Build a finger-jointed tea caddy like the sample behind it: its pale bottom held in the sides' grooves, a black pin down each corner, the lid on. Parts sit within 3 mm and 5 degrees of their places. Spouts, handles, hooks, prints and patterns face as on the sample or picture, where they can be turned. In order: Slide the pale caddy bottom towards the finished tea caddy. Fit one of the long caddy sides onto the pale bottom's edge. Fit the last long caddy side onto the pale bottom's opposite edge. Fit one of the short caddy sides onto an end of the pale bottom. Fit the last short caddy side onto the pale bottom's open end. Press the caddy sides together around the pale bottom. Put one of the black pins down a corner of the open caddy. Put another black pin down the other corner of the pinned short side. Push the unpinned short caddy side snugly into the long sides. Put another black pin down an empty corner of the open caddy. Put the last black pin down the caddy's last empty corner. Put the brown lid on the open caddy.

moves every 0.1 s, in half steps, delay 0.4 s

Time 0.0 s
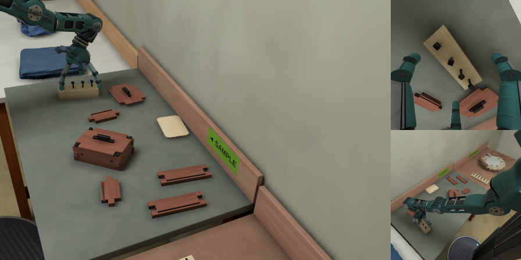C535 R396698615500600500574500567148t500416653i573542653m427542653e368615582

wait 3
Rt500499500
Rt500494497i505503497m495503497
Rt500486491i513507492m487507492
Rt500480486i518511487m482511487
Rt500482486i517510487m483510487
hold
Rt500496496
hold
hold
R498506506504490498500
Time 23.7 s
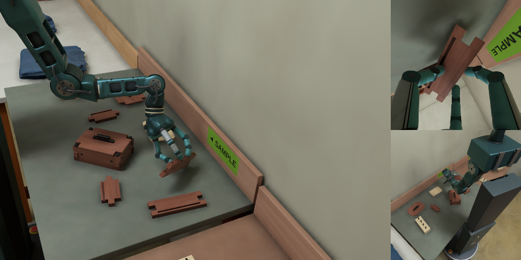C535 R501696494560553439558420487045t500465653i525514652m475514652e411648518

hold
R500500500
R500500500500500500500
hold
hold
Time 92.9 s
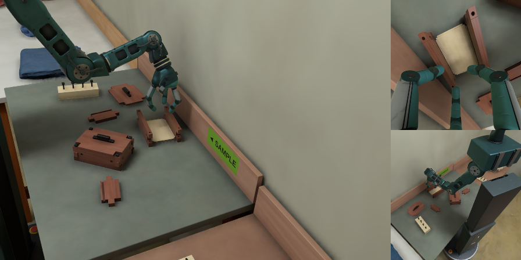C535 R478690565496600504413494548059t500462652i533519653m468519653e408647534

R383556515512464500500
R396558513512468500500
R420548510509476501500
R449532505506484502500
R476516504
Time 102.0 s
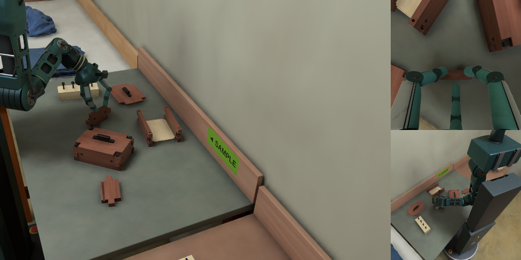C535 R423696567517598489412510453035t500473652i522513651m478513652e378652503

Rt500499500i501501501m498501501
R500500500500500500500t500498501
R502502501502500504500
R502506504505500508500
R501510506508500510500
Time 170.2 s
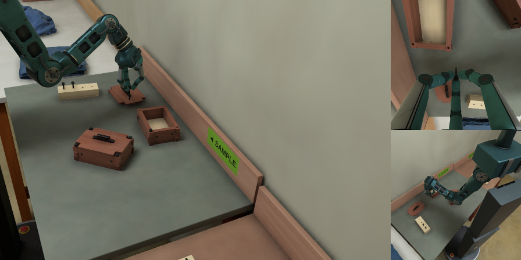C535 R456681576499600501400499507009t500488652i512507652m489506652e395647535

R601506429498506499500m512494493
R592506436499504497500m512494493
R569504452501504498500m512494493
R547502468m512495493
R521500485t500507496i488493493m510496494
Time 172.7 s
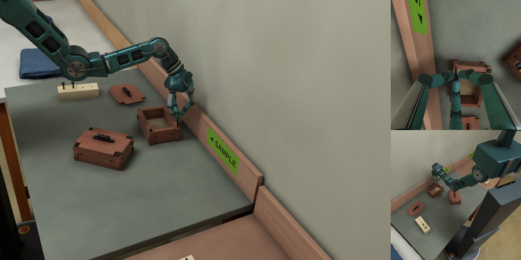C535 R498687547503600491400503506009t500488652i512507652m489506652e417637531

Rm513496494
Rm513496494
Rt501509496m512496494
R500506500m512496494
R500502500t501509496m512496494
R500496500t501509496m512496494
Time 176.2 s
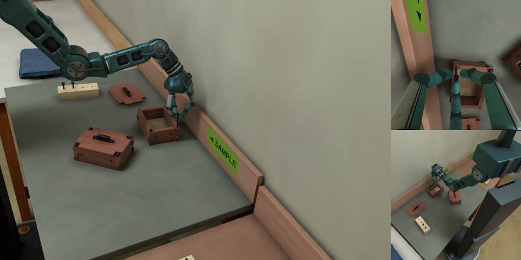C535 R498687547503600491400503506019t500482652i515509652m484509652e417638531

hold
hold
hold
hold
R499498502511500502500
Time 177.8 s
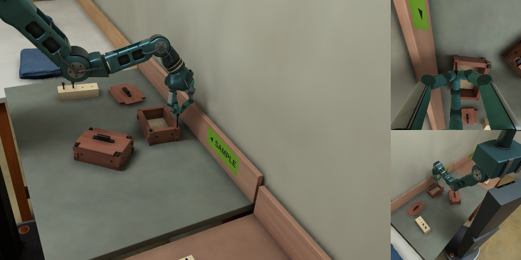C535 R498684548500600500400500506002t500492653i509505652m493504653e418637529

R498520496t500506497i495497496m508496496
R497530493
R500532493
R499530494t500509496i491495496m512493494
Rt500510495i490494495m513493493
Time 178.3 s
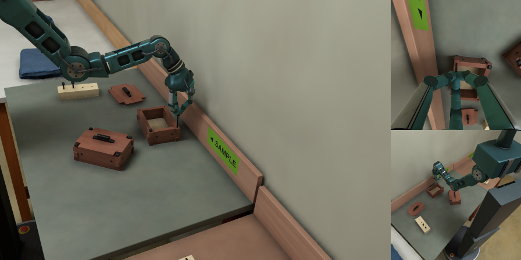C535 R498685547500600500400500506000t500493653i507504652m493504653e418638529

Rt500511494i489494494m513492492
R498512499t500512494i488493493m514492491
Rt500513493i487493492m515491490
Ri486492492m516491490
R498516499t500514493i485491491m517490489
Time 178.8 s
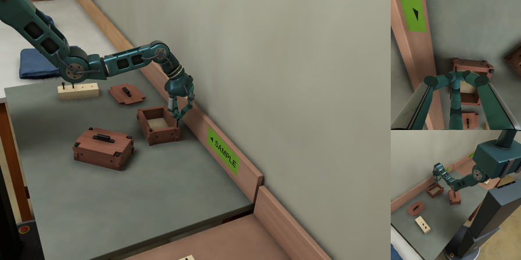C535 R498688546501600501400501506000t500493653i507504652m494504653e417638528

R498524499t500515492i484491490m518489488
R497528501t500516491i484490489m519489487
R497530501t500517490i483490488m520488485
Ri482489487m521488485
R498516499t500518489i481489486m522487484
Rt500519489i480488486m523487483
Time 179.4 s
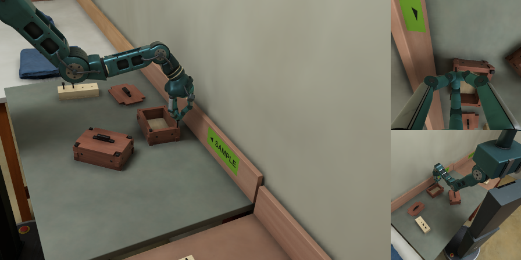C535 R498690546501600501400501506000t500494653i506503652m494504653e417638528

Rt500520488i479488485m524486482
Ri478487484m525486481
R497516498t500521487i477487483m526485480
R497522498t500522486i476486482m527485479
R497530498i476486481m528484478
R497534498t500523485i475485480m528484477
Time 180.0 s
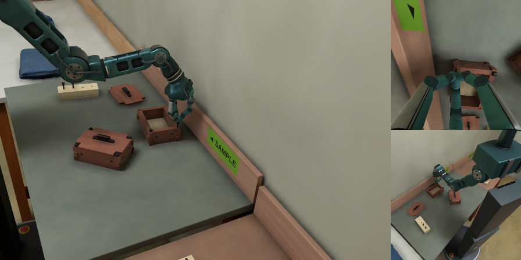C535 R498692546501600501400501506000t500494653i506503652m494503653e417638528

R496532499t500524484i474485479m529483476
R497526498t500525484i473485478m530483475
R498512499t500526483i472484477m531482474
R498496499t500525483
R500486500t500517489i481489485m522487482
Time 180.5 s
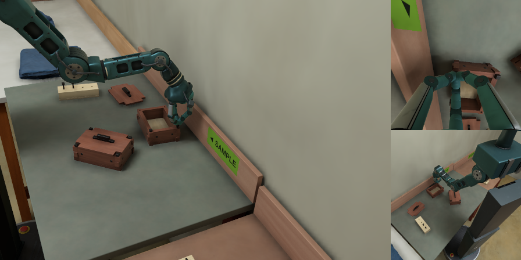C535 R498696546501600501400501506000t500494653i506503651m494503653e417638528

R502478501t500500496i498499496m504498494
R500484500t500488499i510506500m490506499
Rt500487500i511506501m489506500
hold
hold
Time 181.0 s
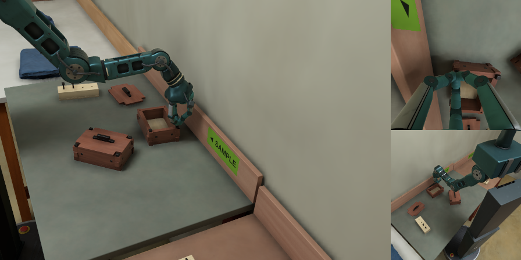C535 R498694546500600500400500506000t500493652i506504651m494503652e417638528

Ri502501501
hold
R498498499
R498490499
R500482500
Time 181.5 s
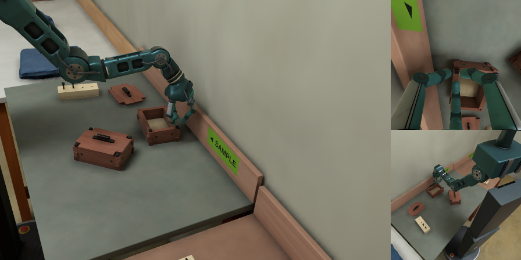C535 R498693546500600500400500506022t500480652i517510652m483510652e417638528

R500468500
R500456500
R500450500
R500452500
R500462500
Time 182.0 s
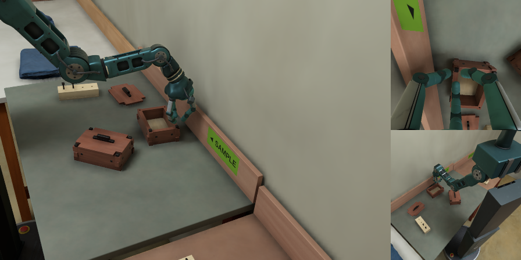C535 R498690546500600500400500506023t500480652i517510653m483510652e417638528

R500474500
R502486501
hold
R500500500
hold
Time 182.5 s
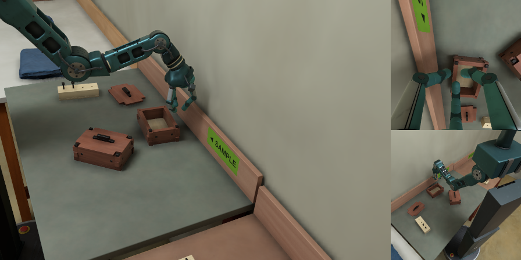C535 R498679546500600500400500506023t500480652i517510653m483510652e418637529

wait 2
Rt500495501i504502501m495503501
Rt500473506i523514505m476514505
Rt500444501i551530500m448530500
Rt500432489i566538487m435537487
Rt500441479i555532480m445532480
Rt500465481i532519482
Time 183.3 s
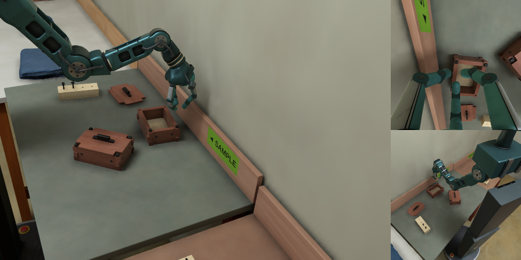C535 R498678546500600500400500506029t500477653i519511653m480511653e419637529

hold
Rm496502496
Rt500497496
Rt500497497
hold
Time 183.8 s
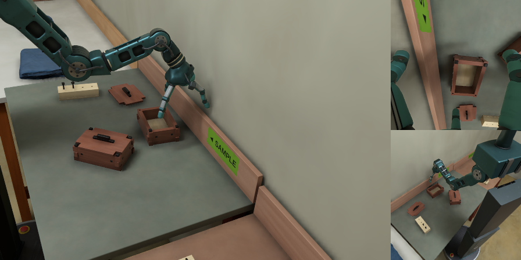C535 R498678546500600500400500506148t500399642i592553640m407554640e419637529

Rt500497498
Rt500497497
R495504504t500505504i494497503m506497503
R482514512500502500500t500510509i490494507m511494507
R463530524500504500500i489494508m511494508
R444544535500508500500t500509507i491495507m510494508
R434552543500508500500t500510507i490494507m510494508
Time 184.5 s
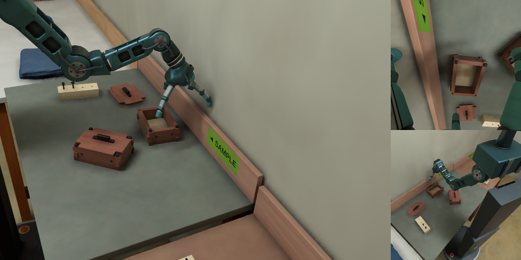C535 R497678546500600500400500506148t500393636i594554638m406554637e418637529

R437554550500510500500t500510506i494497504m505497503
R448548547500508500500t500502501i495497503m505497503
R462540537500506500500t500501500i497498502m503498502
R478526524500504500500t500501501
R491510511t500503502
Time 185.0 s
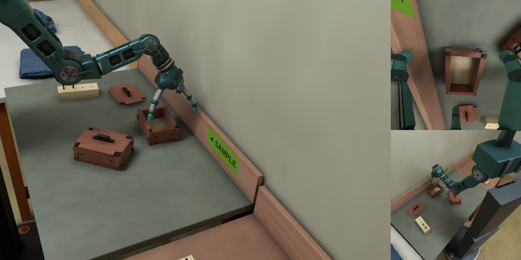C535 R486688555500600501401500512148t500409649i579546648m421546649e407643531

Rt500506502i491495504m509495504
Rt500501500i499500500m500500501
Ri501501500m499501500
Rm496502498
hold
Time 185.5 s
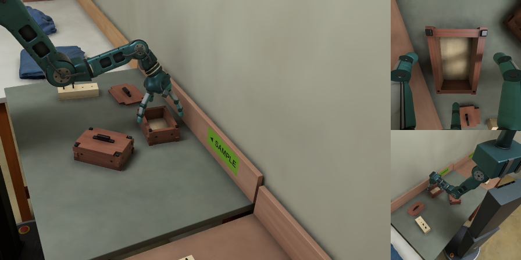C535 R479695562501600500401501516148t500413651i575543651m425543651e403645533

hold
R500506500
R500512500499500502500
R500522500
R500526500
R500526500
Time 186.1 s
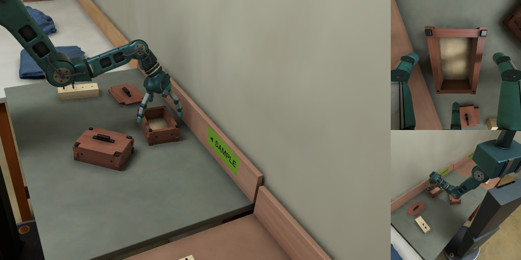C535 R478695561500600500401500516148t500413651i575543651m425543651e403645532

R500524500
R500520500
R500520500
R499520497
R501518498
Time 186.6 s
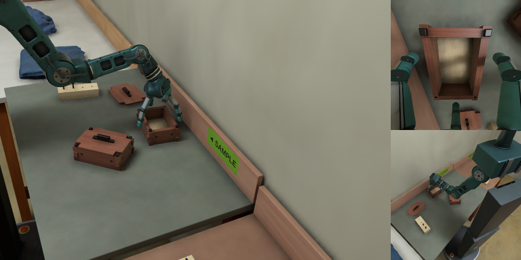C535 R478701561500600500401500516148t500413651i575543651m425543651e403644533

R500514500
R500508500t500507501i496498501m503499501
R500504500t500512501i491495501m507496501
Rt500515501i489494501m510494501
R500502500i490494500m510494500
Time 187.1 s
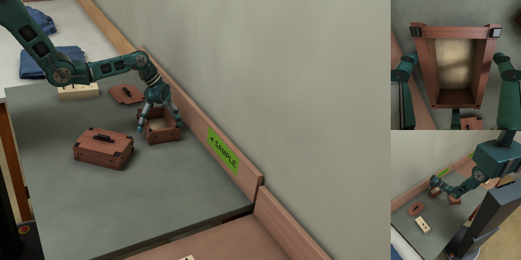C535 R478706561499600500401499516148t500413651i575543651m425543651e403644533

Rt500507500i491495500m511494500
Rt500500502i492496502m509495503
Rt500512504i478487504m523487505
Rt500526504i463478501m537479502
Rt500531502i459476498m540476499
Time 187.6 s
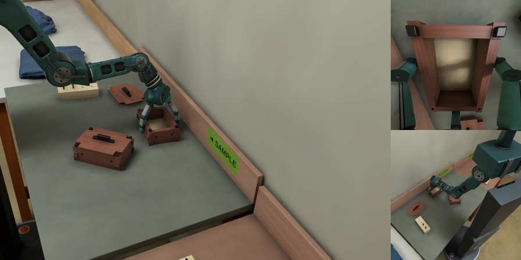C535 R479707561500600500401500516132t500428652i564537652m434538652e403644533

Ri460476498
Ri460476498
Ri459475498m539477499
Ri460475498m539476499
Ri460475497m539476498
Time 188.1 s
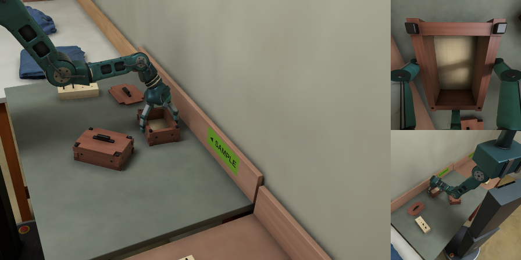C535 R479707561500600500401500516126t500429654i562536653m438536654e404644533

Ri460474497m539476498
Ri460474497m539476498
Rt500529501i460474497m538476498
Ri460474497m538476498
Rt500518502i475484502m523485502
R500500500t500503501i496497501m504498501
Rt500499500i501500500m499500500
Rt500499500i501501500m499501500
Rt500499500i501501500m499501500
Rt500498501i501501501m498501501
Rt500494500i506504500m493504500
Rt500488497i510506498m490506497
R500494500t500488497m493504498
R500482500t500494498m496502498
R500468500m498501499
R500456500
R500452500
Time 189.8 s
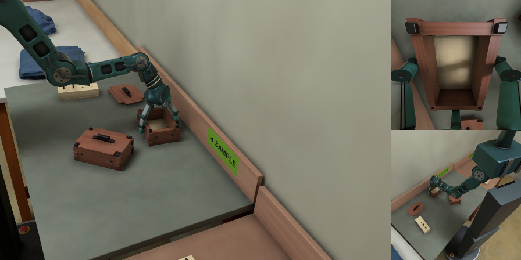C535 R479707561500600500401500516148t500416652i572542652m428542653e403644533

R500458500
R500470500
R500484500
hold
hold
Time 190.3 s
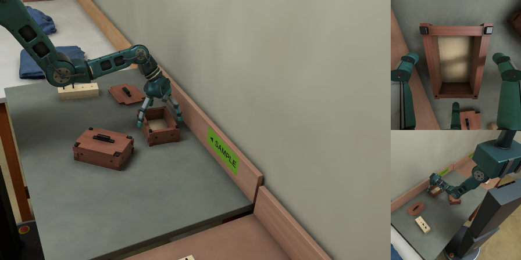C535 R478697561500600500401500516148t500413651i575543651m425543651e403644533

hold
hold
Rt500501500
Rt500502501i499499501m501499501
Rt500502501
Rt500502501i498499501m502499501
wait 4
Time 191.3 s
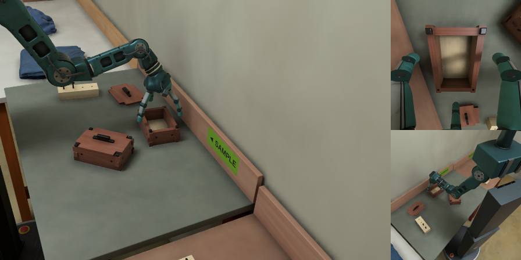C535 R478694561500600500401500516148t500415652i573542652m427542652e404644533

R492500505t500505500i496498500m504497500
R483498511500498500500t500510500i491495500m509495500
R469498518500496500500t500512500i490494500m510494500
R459496523500494500500t500510500i490494500m510494500
R451496528500492500500t500507500i490494500m510494500
R449496531500492500500t500505500i490494500m510494500
R446496532500492500500t500505500i490494500m510494500
R447496530499492502500t500506500i490494500m510494500
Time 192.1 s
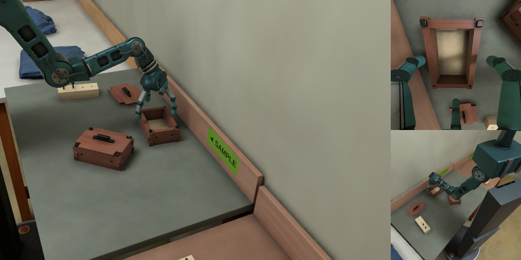C535 R473694565500600500401500513126t500429653i562536653m438536653e400646533

R449498531499492502500t500507500i490494500m510494500
R449498531500492500500t500508500i490494500m510494500
R449498531502492501500t500509500i490494500m510494500
R447498530502492501500t500509500i490494500m510494500
R447498530500492500500t500509500i489494500m510494500
